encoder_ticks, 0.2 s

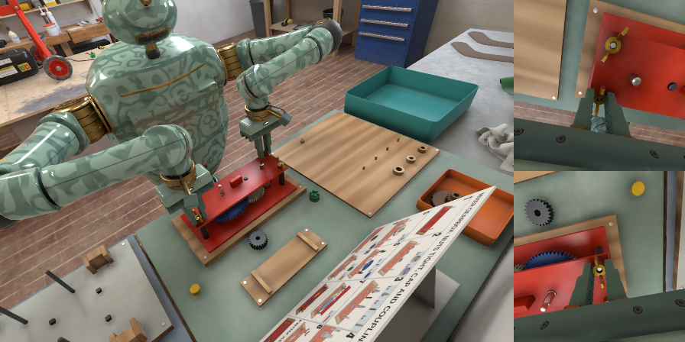R joints 111 39 -93 118 -118 108 45, 442 -137 105, 0 0 -100, 0 -100 0, 17. L joints 118 40 -98 133 -112 101 60, 373 133 105, 1 0 -100, 0 -100 0, 17. Torso joints 229. Base. Camera 878 -236 585, -63 41 -66, 63 76 -12
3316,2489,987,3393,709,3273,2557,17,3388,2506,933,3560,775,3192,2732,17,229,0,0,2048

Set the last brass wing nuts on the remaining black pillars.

3314,2488,986,3394,707,3271,2561,50,3386,2505,931,3561,772,3190,2735,50,229,0,0,2048
